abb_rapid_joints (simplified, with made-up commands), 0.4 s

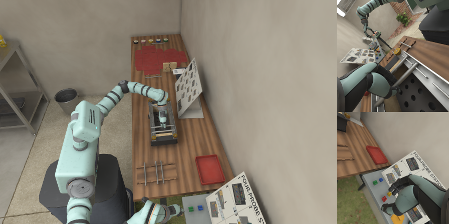R joints 90 108 -62 115 121 -71 37, 489 -353 1050, 0 0 -100, 96 28 0, 33, tips 13 17 105, 20 62 105, 5 62 106. L joints 84 79 -58 100 148 -83 -27, 507 216 984, 3 0 -100, -4 100 0, 4, tips 12 -31 104, 18 -47 105, 4 -48 105. Torso joints 174. Base. Camera 430 -666 2026, 9 69 -72, 99 -13 0
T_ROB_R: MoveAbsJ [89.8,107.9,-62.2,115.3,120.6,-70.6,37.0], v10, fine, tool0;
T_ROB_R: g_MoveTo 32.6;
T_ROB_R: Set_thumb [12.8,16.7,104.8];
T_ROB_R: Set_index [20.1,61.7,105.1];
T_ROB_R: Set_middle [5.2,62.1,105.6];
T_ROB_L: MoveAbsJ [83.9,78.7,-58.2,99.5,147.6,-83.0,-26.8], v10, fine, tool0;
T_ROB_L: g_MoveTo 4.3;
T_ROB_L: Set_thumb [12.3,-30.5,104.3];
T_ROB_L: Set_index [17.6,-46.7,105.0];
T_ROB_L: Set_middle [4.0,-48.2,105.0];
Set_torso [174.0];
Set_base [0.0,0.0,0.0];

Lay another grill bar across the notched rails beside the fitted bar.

T_ROB_R: g_MoveTo 32.2;
T_ROB_R: Set_thumb [12.6,16.7,104.4];
T_ROB_R: Set_index [19.7,62.2,105.1];
T_ROB_R: Set_middle [5.0,61.3,105.1];
T_ROB_L: MoveAbsJ [84.0,78.9,-58.2,99.7,147.8,-83.1,-26.7], v10, fine, tool0;
T_ROB_L: g_MoveTo 0.0;
T_ROB_L: Set_thumb [14.3,-39.4,101.4];
T_ROB_L: Set_index [17.6,-42.8,103.1];
T_ROB_L: Set_middle [4.0,-45.7,104.0];
Set_base [0.0,0.1,0.0];
